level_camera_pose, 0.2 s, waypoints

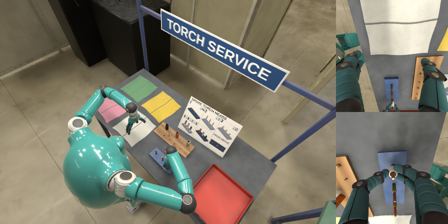R 14 1248 437, -2 100 1, -71 0 -70, 11, tips 0 -14 145, 12 12 145, -12 15 146. L -238 1178 701, -1 100 -2, 77 1 64, 126, tips 0 75 145, 12 -74 147, -12 -74 147. Base. Camera 2166, 0 82 58, 100 0 0
R504812359498600501429500430011t500500500i500500500m500500500 L441794425499600498577501564126t500500500i500500500m500500500 B500500500

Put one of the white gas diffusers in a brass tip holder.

R503816359498600501429500430000t500506498i500498499m500492497 L440795425500600499577501564126
